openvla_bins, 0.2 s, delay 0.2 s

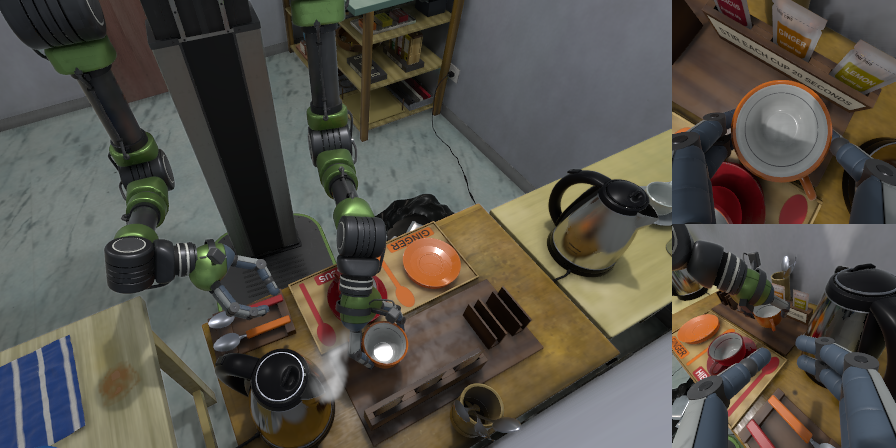R -130 138 737, 82 55 14, -40 74 -54, 26, tips 0 -22 146, 12 21 146, -12 21 146. L 90 238 793, 40 76 51, -62 64 -46, 75, tips 0 44 145, 12 -49 147, -12 -46 147. Base. Camera 865, -3 -61 -80

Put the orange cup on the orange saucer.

128 128 128 128 128 128 54 128 128 128 128 128 128 128 128 128 146 102 144 128 139 142 122 128 128 128 128 128 128 128 128 128 128 128 128
